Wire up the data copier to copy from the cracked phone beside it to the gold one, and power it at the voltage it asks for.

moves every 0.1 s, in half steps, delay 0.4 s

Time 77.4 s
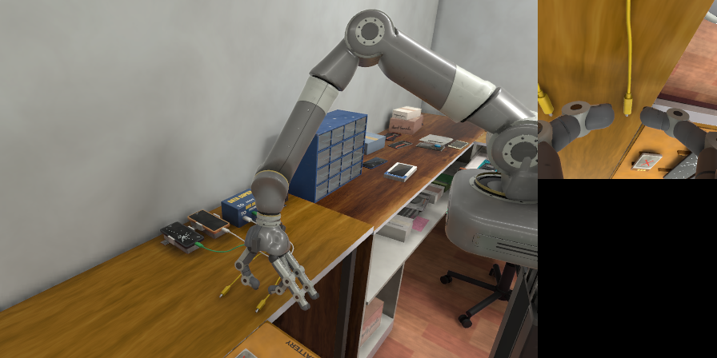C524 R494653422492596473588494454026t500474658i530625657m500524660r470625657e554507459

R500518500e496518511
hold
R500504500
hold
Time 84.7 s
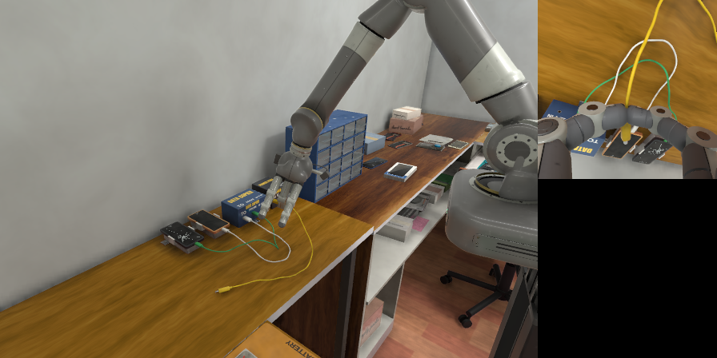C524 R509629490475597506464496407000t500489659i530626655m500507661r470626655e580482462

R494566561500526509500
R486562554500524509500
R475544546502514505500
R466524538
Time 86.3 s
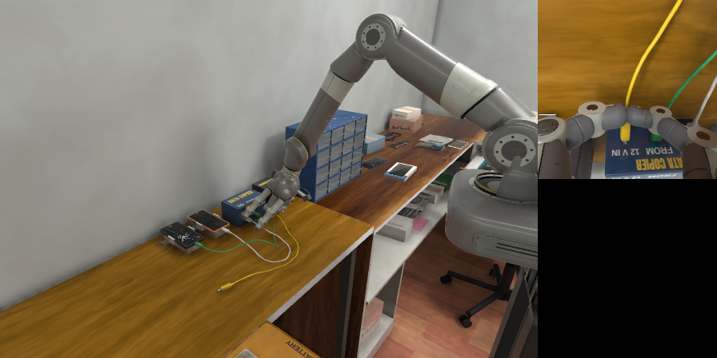C524 R502654520470595513434490425000t500489659i530626655m500507661r470626655e569507480

R499500502481498501500
R499500502481498501500
R499498502483500502500
R499498502483500502500
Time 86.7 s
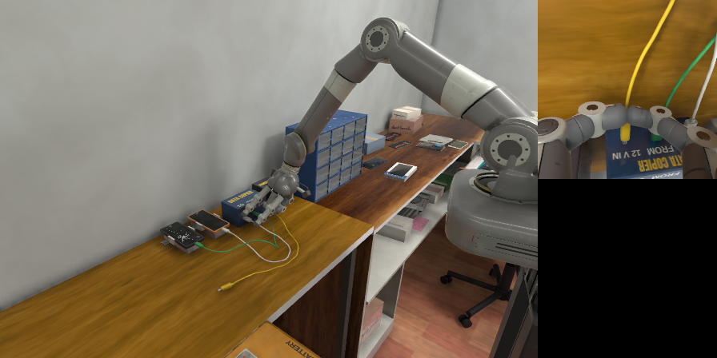C524 R501654520470595501435480427000t500489659i530626655m500507661r470626655e574510488

R498498504484498500500
hold
R498500499497500501500
hold
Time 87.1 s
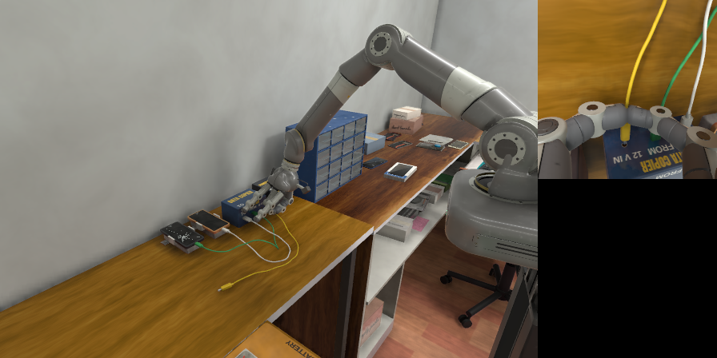C524 R501653520469595490436471429000t500489659i530626655m500507661r470626655e578513493

hold
hold
R502500501496498495500
R502500501491494491500
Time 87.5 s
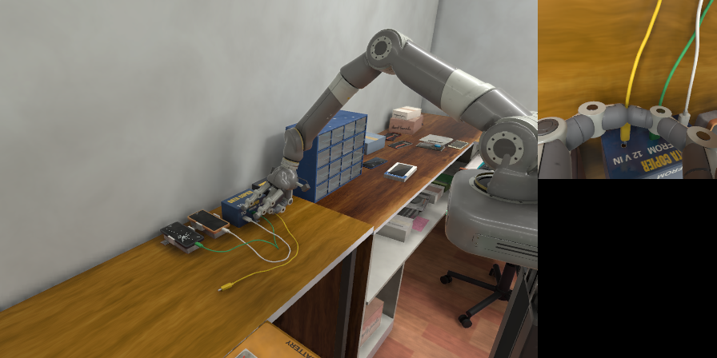C524 R501653520469594484436467431000t500489659i530626655m500507661r470626655e580517496

R501500503490492490500
R501500503490494490500
hold
hold
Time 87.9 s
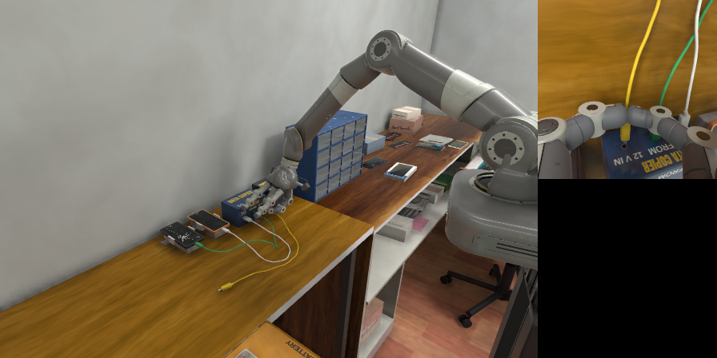C524 R501653520471594481436467431000t500489659i530626655m500507661r470626655e579517496

R500498500
hold
hold
R497500501
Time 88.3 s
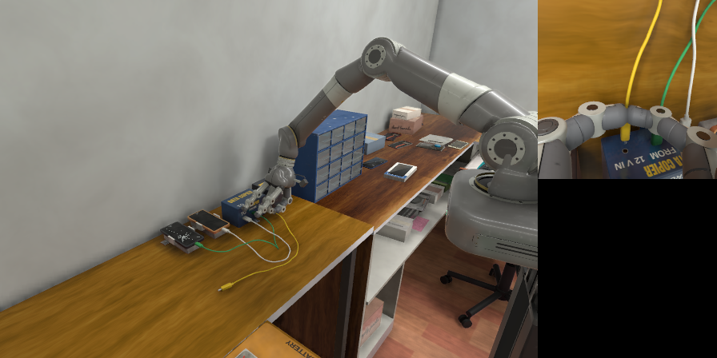C524 R501654521477594475437466430000t500489659i530626655m500507661r470626655e577521496

R494500503500498500500
R493500505
R492500507
R493500508
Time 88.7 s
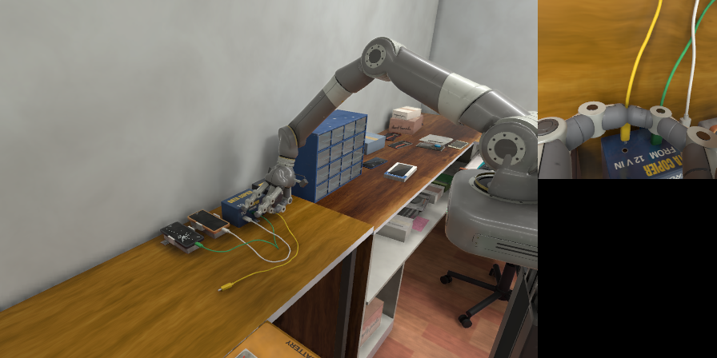C524 R501653521477594475437466430000t500489659i530626655m500507661r470626655e577521496

R494500506
R495500504
R495500504
R495500504
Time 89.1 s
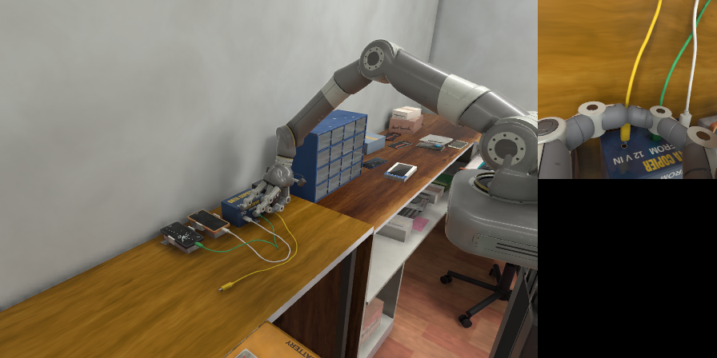C524 R500653522478594475437466430000t500489659i530626655m500507661r470626655e576523496

R494500503
hold
R496498503
hold
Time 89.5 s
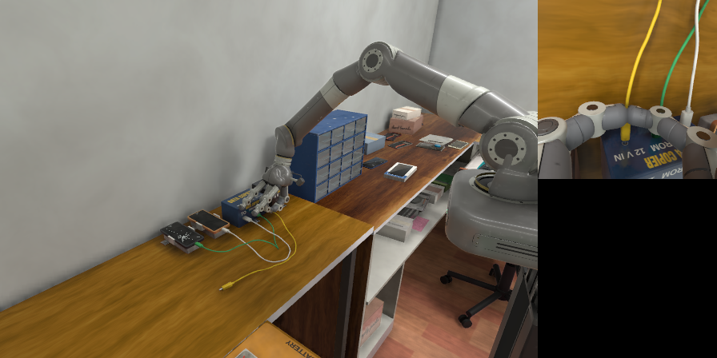C524 R499654523478594475437466430000t500489659i530626655m500507661r470626655e575524496

hold
hold
R495498504
R494498506
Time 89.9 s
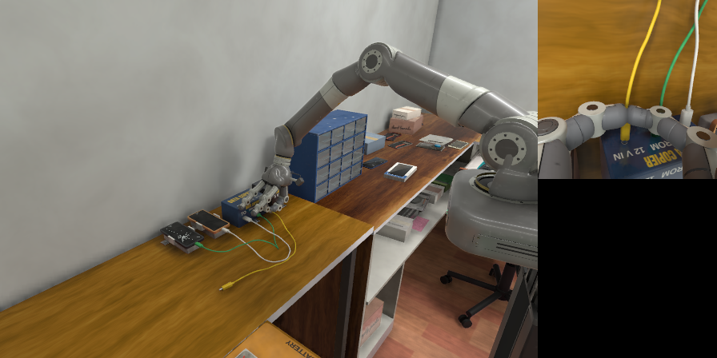C524 R498653523478594475437466430000t500489659i530626655m500507661r470626655e575525496

R494500506
R494500506
R492500507
R491500509
R491498509
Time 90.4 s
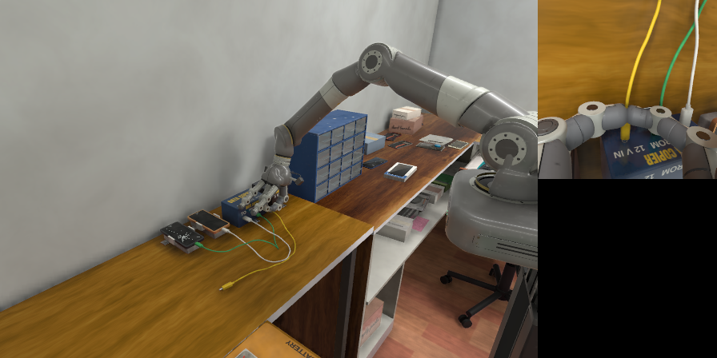C524 R498653523478594475437466430000t500489659i530626655m500507661r470626655e575525496

R488498509
R488498509
R492500507
hold
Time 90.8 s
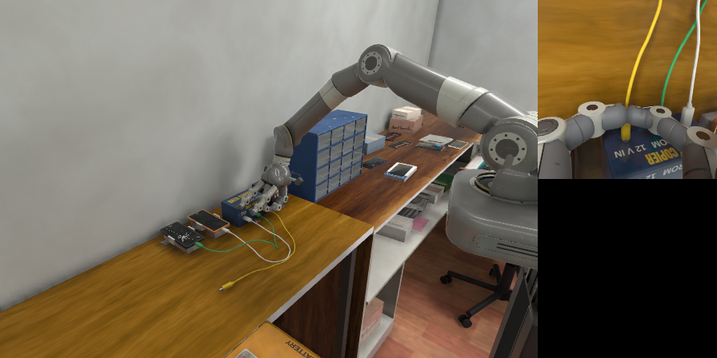C524 R498654524478594475437466430000t500489659i530626655m500507661r470626655e574526497

hold
R495498504
R499498502
R501500498
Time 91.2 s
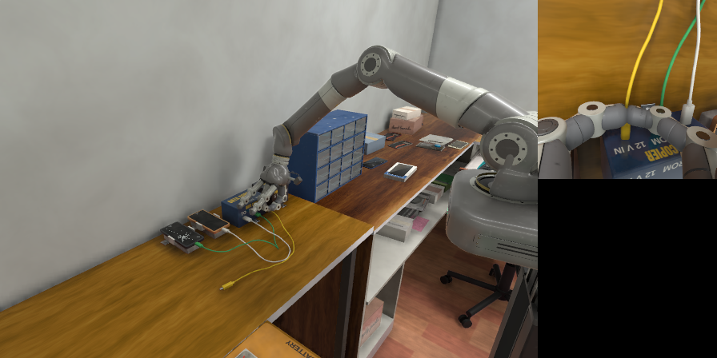C524 R497653524478594475437466430000t500489659i530626655m500507661r470626655e574527497

R504498497
hold
hold
hold
hold
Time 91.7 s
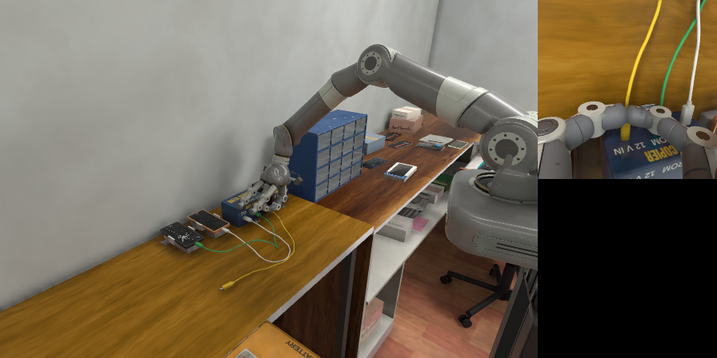C524 R497653524478594475437466430000t500489659i530626655m500507661r470626655e575525496

hold
R503500499
hold
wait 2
Rt500494499i500499501m500509499r500498502
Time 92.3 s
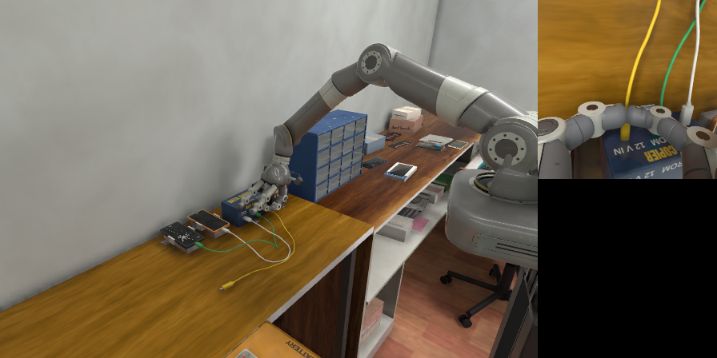C524 R497653524478594475437466430000t500489659i530626655m500507661r470626655e575525497

R500500500t500484498m500520498
Rt500481498i500499501m500523498
Rt500488500i500499501m500513500
Rt500496500m500502501
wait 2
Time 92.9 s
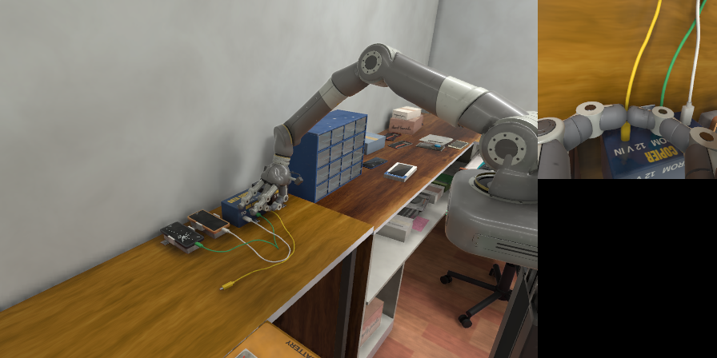C524 R497653524478594475437466430013t500481658i530626656m500517660r470625657e575525497

hold
Rt500501500
hold
hold
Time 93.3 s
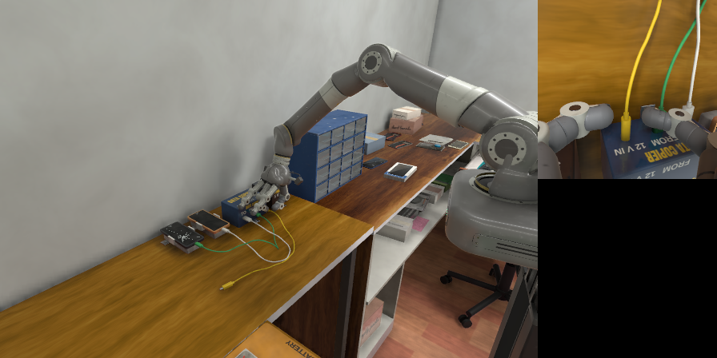C524 R497653524478594475437466430027t500474657i530625657m500524660r470624657e575525497

R502480492
R504464484
R499466468502494501500
R492480452504488502500
R485490444506476506500
R481496439510466507500
R478498427510460507500
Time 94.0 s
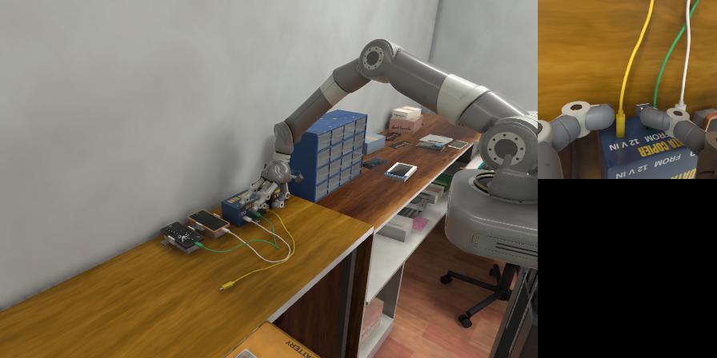C524 R498648522477594475438466429026t500474657i530625657m500524660r470624657e576519495

R472496410509456509500
R468498400510456510500
R469498401511456508500
R469496401511456508500
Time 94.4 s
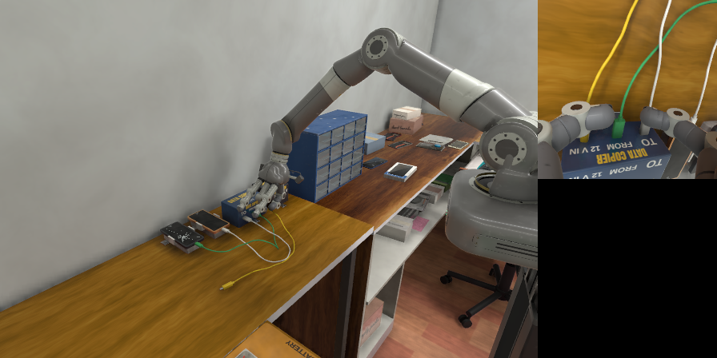C524 R495647511478595476452468418026t500474657i530625657m500524660r470624657e575515492

R468498403510456510500
R470500404510452510500e472492464
R473502408510450510500e470496463
R471506407509456509500
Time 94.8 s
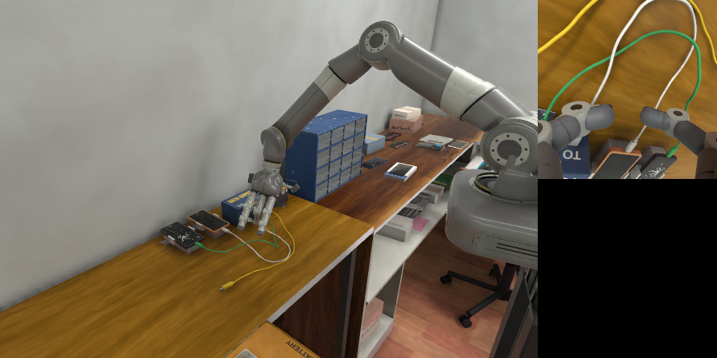C524 R488646487480595477489474404026t500474657i530625657m500524660r470624657e569511484

R471514407507464508500
R472520410508466507500
R476522419508466507500
R478520431506470506500
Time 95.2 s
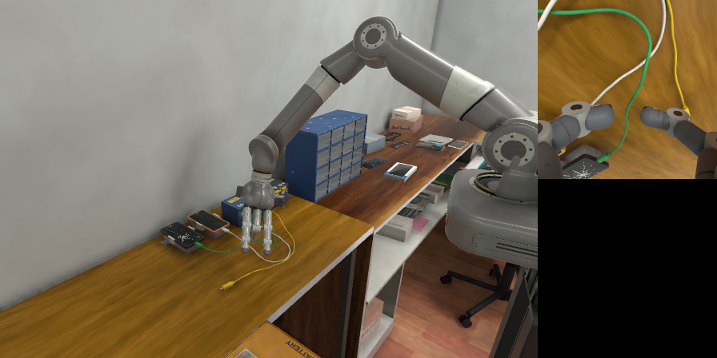C524 R481646466481596477526483405026t500474657i530625657m500524660r470624657e563510476

R482516445504474505500
R487512457504480505500
R490510467503484504500
R495504484501492503500
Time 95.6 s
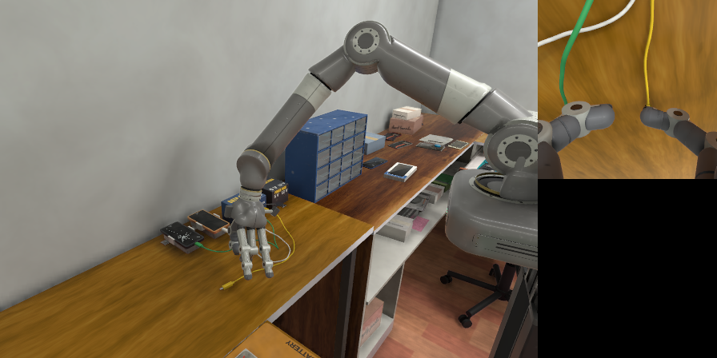C524 R475651447482596478551490415026t500474657i530625657m500524660r470624657e555514468

hold
R500500500
hold
hold
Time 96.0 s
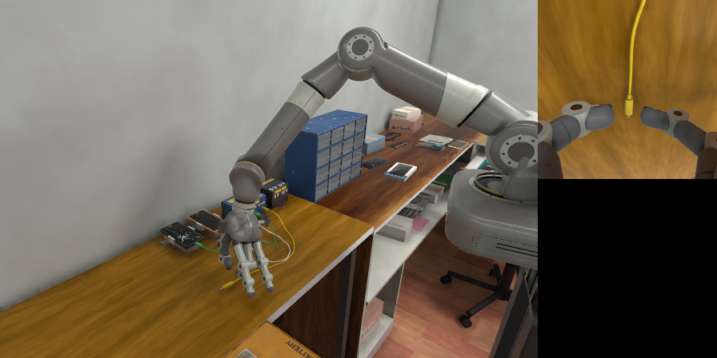C524 R472653438483596478563494423026t500474657i530625657m500524660r470624657e552516465

hold
R504510500
R509520500
R508526502500498500500
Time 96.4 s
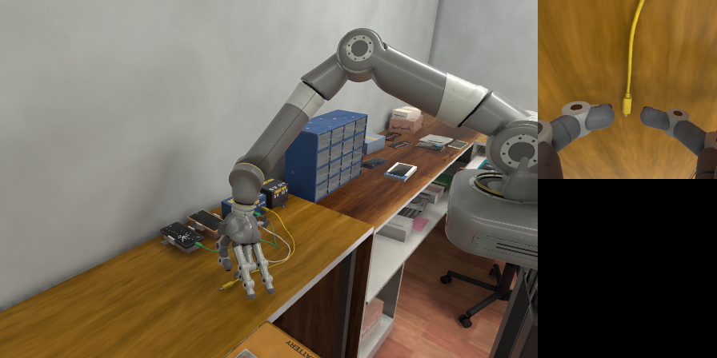C524 R472653438482596478563494423026t500474657i530625657m500524660r470624657e552516465

R504526502
R502522501
R501518498
R500508500
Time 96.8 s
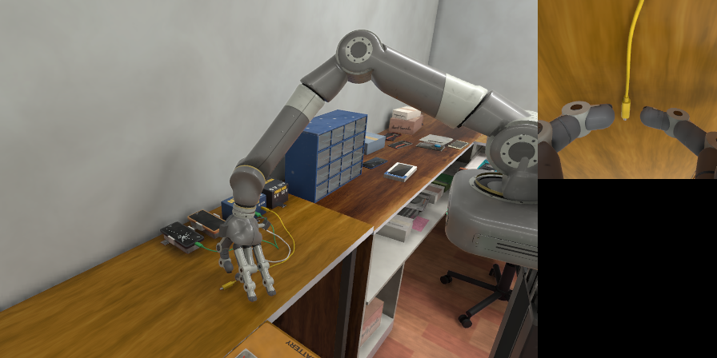C524 R473656438482596478563494423026t500474657i530625657m500524660r470624657e552517465

hold
hold
hold
R500500500t500504501m500496500
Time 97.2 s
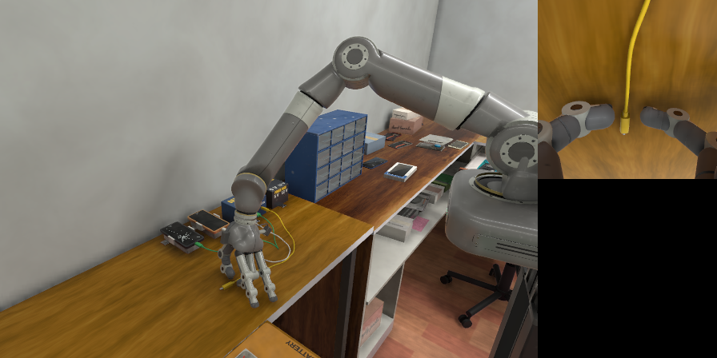C524 R474661438483596478564494423026t500474657i530625657m500524660r470624657e550521466

Rm500495500
Rt500504500m500495500
Rt500504500m500495500
Rm500495500
Rt500503500m500495500
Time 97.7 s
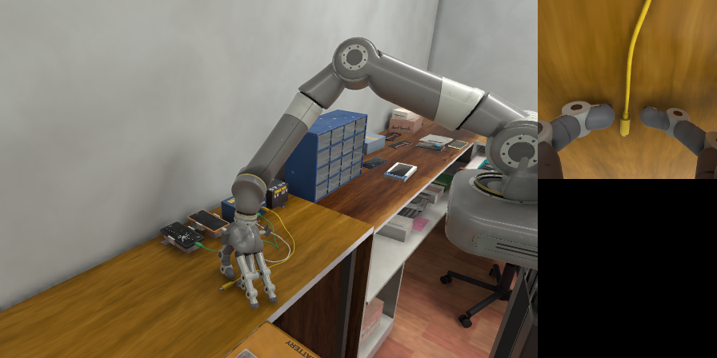C524 R474661438482596478564494423023t500476658i530625657m500522660r470624657e550521466

Rt500504500m500495500
Rt500504500m500495500
Rt500504500m500495500
Rt500505499m500495500
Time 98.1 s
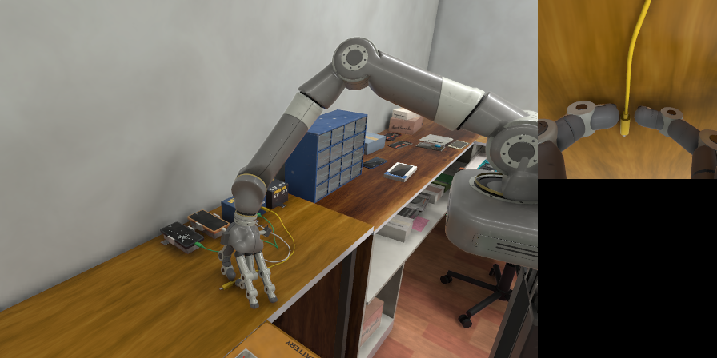C524 R474661438482596478564494423013t500480658i530625657m500516660r470624657e550521466

Rt500505499m500495500
Rt500505499
Rt500504500m500496500
Rt500505500m500495500
